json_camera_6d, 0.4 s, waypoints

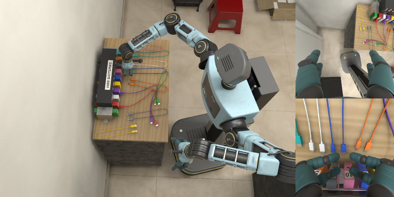R -120 -179 1803, 1 40 92, 1 92 -40, 18, tips 19 -17 109, 19 17 109, -19 17 109, -19 -17 110. L 132 250 1287, -32 25 91, -1 -97 25, 112, tips 19 66 131, 19 -66 131, -19 -66 131, -19 66 131. Base. Camera 2435, -1 -40 -92
{"right": {"position": [-0.120, -0.179, 1.803], "rotation": [1.000, -0.010, -0.007, 0.006, 0.915, -0.403], "gripper": 0.018, "thumb": [0.019, -0.017, 0.109], "index": [0.019, 0.017, 0.109], "middle": [-0.019, 0.017, 0.109], "ring": [-0.019, -0.017, 0.110]}, "left": {"position": [0.132, 0.250, 1.287], "rotation": [-0.947, -0.070, -0.313, -0.012, -0.967, 0.255], "gripper": 0.112, "thumb": [0.019, 0.066, 0.131], "index": [0.019, -0.066, 0.131], "middle": [-0.019, -0.066, 0.131], "ring": [-0.019, 0.066, 0.131]}, "base": [0.000, 0.000, 0.000]}

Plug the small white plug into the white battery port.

{"right": {"position": [-0.091, -0.165, 1.850], "rotation": [1.000, -0.022, -0.006, 0.017, 0.917, -0.399], "gripper": 0.018, "thumb": [0.019, -0.017, 0.109], "index": [0.019, 0.017, 0.109], "middle": [-0.019, 0.017, 0.109], "ring": [-0.019, -0.018, 0.109]}, "left": {"position": [0.132, 0.251, 1.287], "rotation": [-0.947, -0.070, -0.313, -0.013, -0.967, 0.254], "gripper": 0.112, "thumb": [0.019, 0.066, 0.131], "index": [0.019, -0.066, 0.131], "middle": [-0.019, -0.066, 0.131], "ring": [-0.019, 0.066, 0.131]}, "base": [0.000, 0.000, 0.000]}
